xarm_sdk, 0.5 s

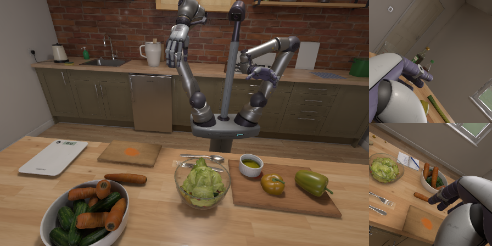R 310 -343 1283, 0 1 -100, 92 -39 0, 106, tips 16 -12 136, 28 115 137, 5 116 138, -18 116 134. L 290 58 1202, 84 -51 -16, -53 -84 -10, 106, tips 17 12 136, 28 -115 137, 6 -116 138, -18 -116 134. Camera 1164 -382 1436, -87 7 -48, 6 100 3
right.set_servo_cartesian([309.7, -342.9, 1282.9, -179.8, -0.4, 66.8])
right.set_gripper_position(850)
right.move_thumb(16.4, -12.1, 135.7)
right.move_index(28.4, 114.7, 137.3)
right.move_middle(5.5, 115.8, 137.9)
right.move_ring(-17.6, 115.8, 133.9)
left.set_servo_cartesian([289.6, 58.0, 1202.3, -148.3, -79.3, -63.5])
left.set_gripper_position(850)
left.move_thumb(16.5, 12.1, 135.8)
left.move_index(28.4, -114.9, 137.3)
left.move_middle(5.5, -115.6, 137.8)
left.move_ring(-17.6, -116.1, 133.8)

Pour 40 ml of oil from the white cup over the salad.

right.set_servo_cartesian([342.5, -267.1, 1261.0, -178.1, -5.1, 87.1])
left.set_servo_cartesian([289.6, 58.0, 1202.2, -148.4, -79.3, -63.4])
